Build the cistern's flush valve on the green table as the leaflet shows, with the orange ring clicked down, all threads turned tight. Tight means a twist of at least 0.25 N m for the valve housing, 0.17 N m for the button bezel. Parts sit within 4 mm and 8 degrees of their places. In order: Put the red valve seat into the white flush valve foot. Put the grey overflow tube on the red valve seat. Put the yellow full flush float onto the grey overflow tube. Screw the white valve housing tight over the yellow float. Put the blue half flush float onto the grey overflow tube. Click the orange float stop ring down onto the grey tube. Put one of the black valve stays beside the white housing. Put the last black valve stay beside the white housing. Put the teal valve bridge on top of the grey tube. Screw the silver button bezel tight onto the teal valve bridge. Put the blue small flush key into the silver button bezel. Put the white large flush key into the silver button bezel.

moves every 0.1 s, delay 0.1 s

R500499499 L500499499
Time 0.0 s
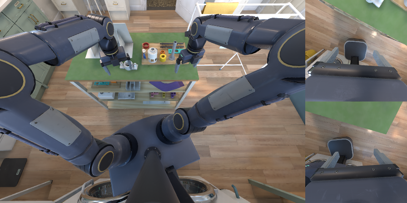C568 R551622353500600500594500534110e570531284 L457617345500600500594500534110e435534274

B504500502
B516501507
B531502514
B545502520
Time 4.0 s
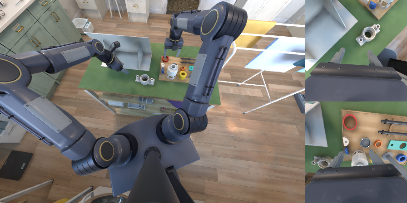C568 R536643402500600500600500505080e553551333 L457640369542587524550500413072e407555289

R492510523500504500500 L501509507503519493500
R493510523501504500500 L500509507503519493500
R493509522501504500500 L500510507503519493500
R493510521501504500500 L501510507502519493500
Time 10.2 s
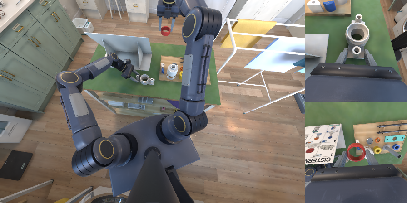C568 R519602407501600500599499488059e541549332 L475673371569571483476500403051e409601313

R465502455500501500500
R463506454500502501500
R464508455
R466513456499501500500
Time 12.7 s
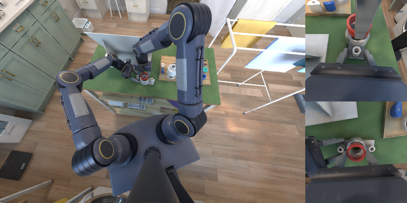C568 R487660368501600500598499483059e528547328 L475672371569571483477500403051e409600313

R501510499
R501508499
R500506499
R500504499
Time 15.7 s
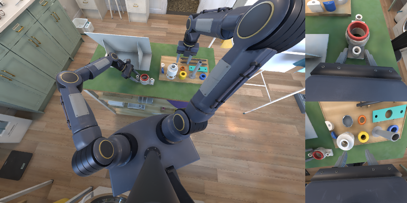C568 R557628374500600500598500482057e565534304 L475672371569571483476500403051e409601313

R547480503
R546481503
R540487503
R528498502
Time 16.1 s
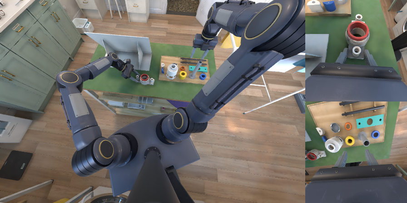C568 R577620376500600500598500482057e567535303 L475672371569571483476500403051e408601313

R516507500
R507510499
R501508499
hold
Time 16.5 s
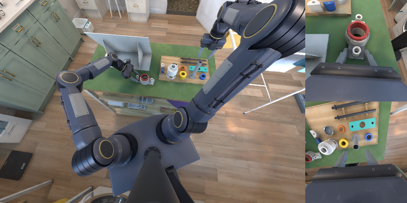C568 R583623376500600499598500482057e568536305 L475672371569571483476500403051e408601313

R499500499
hold
hold
hold
R499510500
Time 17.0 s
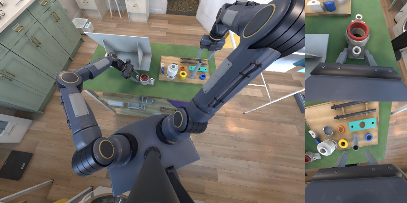C568 R583624377500600500598500482057e568536305 L475672371569571483476500403051e408601313

R499521500501499500500
R500528500
R500528499
R499528499
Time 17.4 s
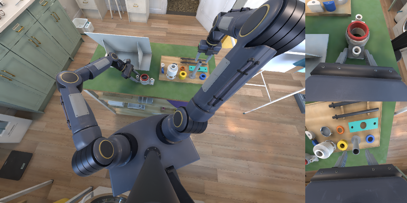C568 R583635377500600500599500483057e568538309 L475672371569571483476500403051e408601313

R500523499500500500500
R500517498
R500510499
hold
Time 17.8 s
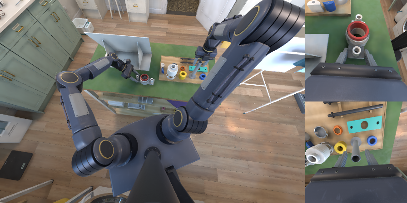C568 R583642377500600500599500483057e568540313 L475672371569571483476500403051e408601313

hold
R499499499
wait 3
R500499499500500500460
R500499499500500500460
R500499499500500500460
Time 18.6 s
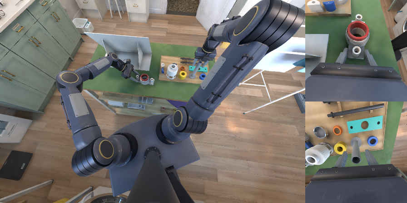C568 R583643377500600500599500483057e568540313 L475672371569571483476500403051e408601313

R499499499500500500460
R499499499500500500463
hold
hold
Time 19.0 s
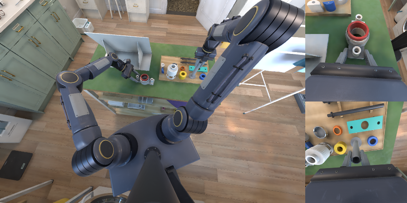C568 R583643377500600500599500483025e568540314 L475672371569571483476500403051e408601313

hold
R500491498
R500477499
R498462499
R494453498
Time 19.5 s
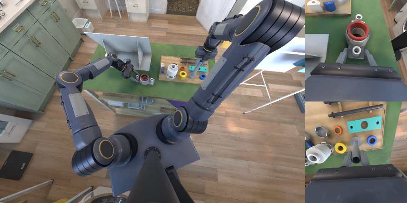C568 R583637377500600500599500483025e568538309 L475672371569571483476500403051e408601313

R487450497
R479452497
R469458497
R459467495
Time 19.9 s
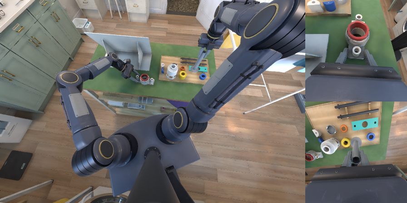C568 R576617376500600500599500483025e567534301 L475672371569571483476500403051e408601313

R452477494
R449488494
R447494495
R445497494
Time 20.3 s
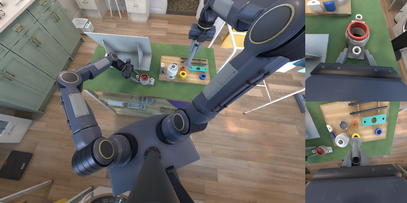C568 R556609375500600500598500483025e565532299 L475672371569571483476500403051e408601313

R447498494
R447499493
R446500494
R447499494
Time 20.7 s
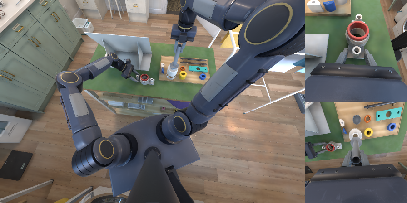C568 R534608372500600500598499483025e561532301 L475672371569571483476500403051e409601313

R446499494
R447499494
R445500494
R447501494
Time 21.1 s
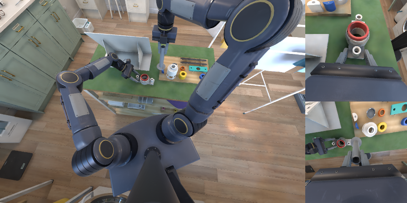C568 R511609370500600500598499483025e552533307 L475672371569571483477500403051e409601313

R451508494
R456518495
R466528496
R480533497
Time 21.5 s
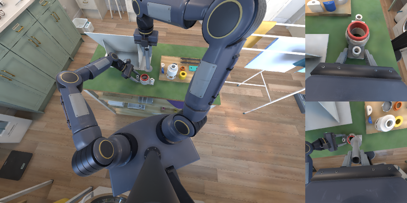C568 R491614368500600500599499483025e542536314 L475672371569571483477500403051e409601313

R491530498
R498520499
R500510499
hold
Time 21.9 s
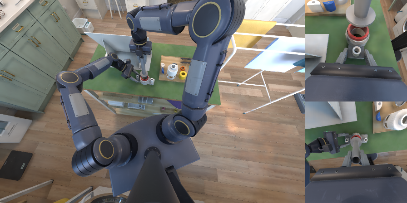C568 R487625368500600500599500483025e539537316 L475672371569571483477500403051e409600313

hold
hold
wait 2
R501508499e501503506
R502516499
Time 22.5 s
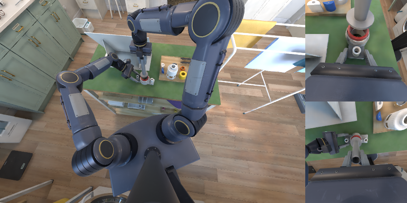C568 R487626368500600500599500483025e539538317 L475672371569571483477500403051e409601313

R502516499
R501511499
R500508499
R500507499
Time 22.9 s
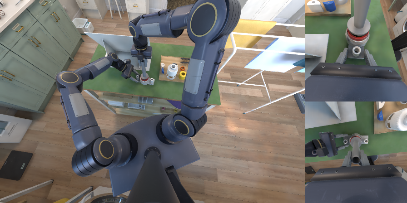C568 R488632368500600500599500483025e539539319 L475673371569571483477500403051e409601313

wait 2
R500500499
hold
R500500499500501500519
hold
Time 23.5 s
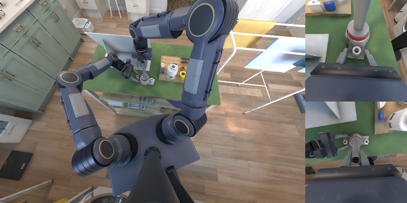C568 R488634368500600500598500483025e538539320 L475673371569571483477500403051e409601313

hold
hold
hold
hold
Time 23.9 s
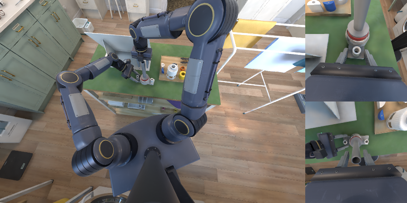C568 R488634368500600500598500482044e538539320 L475673371569571483477500403051e409601313

R500497499
R500485499
R500472499
R501469499501498500500
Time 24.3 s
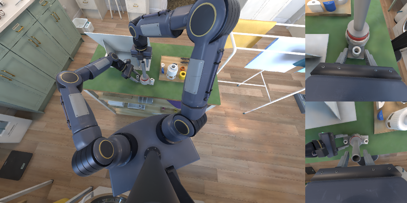C568 R488628368500600500598500482044e540538318 L475673371569571483477500403051e409601313

R502473499501496500534
R507475499500491500500
R513476499501486500500
R521485498502482500500
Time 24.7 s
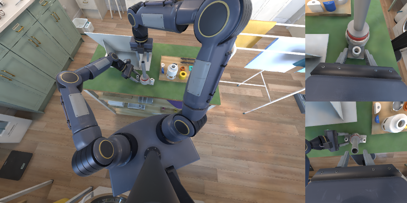C568 R491617368500600501600500494054e544536314 L475673371569571483477500403051e409601313

R526495497503481500500
R530504497503481500500
R532508497503481500500
R533510497503481500500
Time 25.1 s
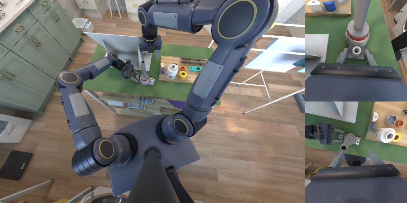C568 R503618367499600505597500522078e553534309 L475673371569571483477500403051e409601313

R533510497503481501500
R534510497503482501500
R535510497504482502500
R538511497505482503500
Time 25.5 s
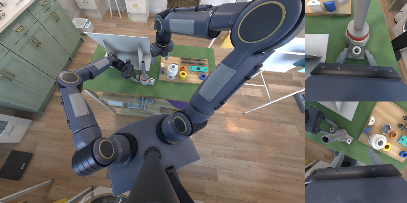C568 R517623366495599509588500548078e561533302 L475673371569571483477500403051e409601313

R542512497506482504500
R545514497508483505500
R548515497509484507500
R549514497509487508500
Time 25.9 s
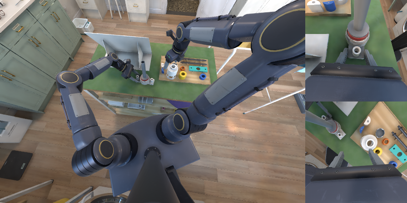C568 R535629366483597517573501568078e568532292 L475673371569571483477500403051e409601313

R550514497510490510500
R549515497511493511500
R548514497512496512500
R549514497512497513500
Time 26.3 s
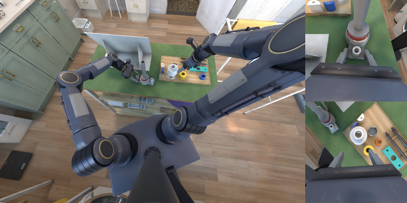C568 R556635365466590529566501575078e571532288 L475673371569571483477500403051e408601314

R548514498513498513500
R542520500513499513500
R531526500511500511500
R515531502508500508500
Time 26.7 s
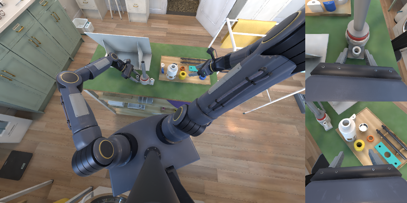C568 R574644365450576542565501576078e577537300 L475673371569571483476500403051e408601314

R499529505506500505500
R492522506503500503500
R492513505
R495505503
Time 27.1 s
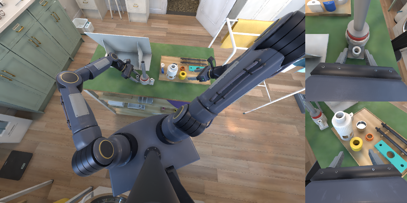C568 R573654367446571546565500576078e583544308 L475673371569571483476500403051e408601313

R497501500
hold
hold
hold
R493507505501499500500
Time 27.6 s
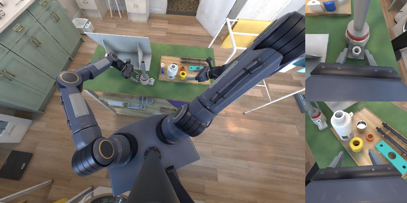C568 R572654367446571546565500576078e583544308 L475673371569571483476500403051e408601313

R487515512
R483521515
R482522514
R482522513
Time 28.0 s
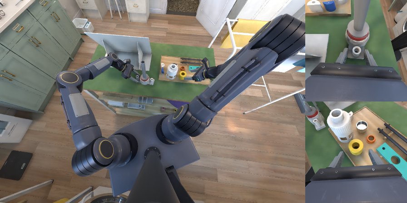C568 R567661372446571546564500577078e585550316 L475673371569571483477500403051e408601313

R483519512
R488514509
R492508505
R496504502
